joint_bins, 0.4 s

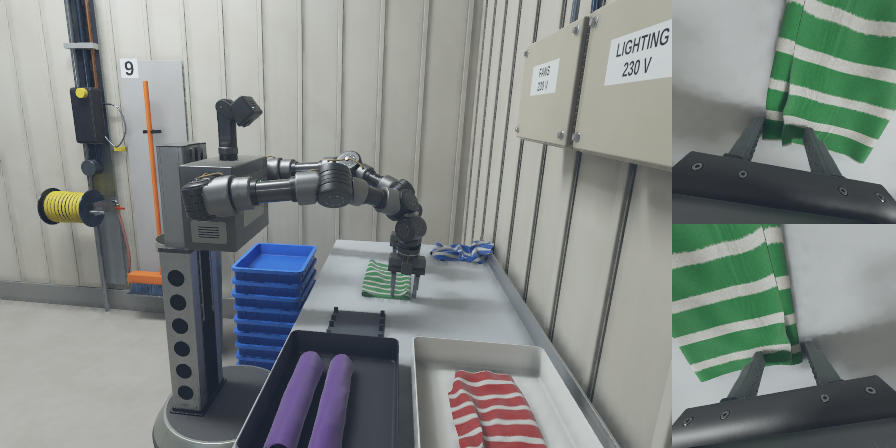R joints 101 0 -131 51 -64 36 55, 655 -141 17, -5 1 -100, 100 -1 -5, 56. L joints 100 -4 -132 47 -65 38 54, 657 116 16, -5 0 -100, -100 1 5, 56. Torso joints 625. Base. Camera 609 -1401 558, -13 96 -25, 99 14 1

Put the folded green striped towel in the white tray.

123 128 134 121 121 124 120 129 126 127 126 125 129 129 127 129 127 128 128 128
